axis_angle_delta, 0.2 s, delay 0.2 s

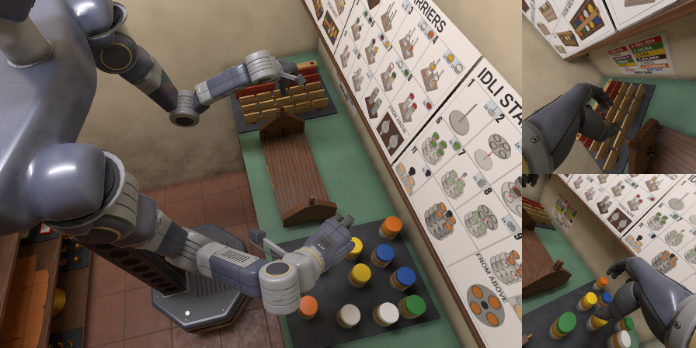R 479 -264 242, 32 20 -93, 80 48 37, 71, tips 15 4 125, 23 90 126, 6 90 125, -10 40 66, -21 39 60. L 522 268 214, 10 12 -99, -64 -76 -16, 37, tips 16 -25 124, 23 -76 125, 6 -78 124, -10 -40 64, -21 -39 58. Base. Camera 308 -485 944, 6 52 -85, 97 -22 -6

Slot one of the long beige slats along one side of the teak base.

right position: 0.0 0.0 0.0; gripper: 7.2; thumb: 0.0 -0.1 0.0; index: 0.0 0.0 0.0; middle: 0.0 0.0 0.0; ring: -0.1 0.0 0.0; little: 0.0 0.0 0.0
left position: 0.3 1.9 -3.2; rotation: -0.15 0.21 0.97 16.1; gripper: 3.4; thumb: 0.0 -0.2 -0.1; index: 0.0 0.4 -0.1; middle: 0.0 0.3 0.0; ring: 0.0 0.0 0.1; little: 0.0 0.0 0.1
base: 0.0 0.0 0.0
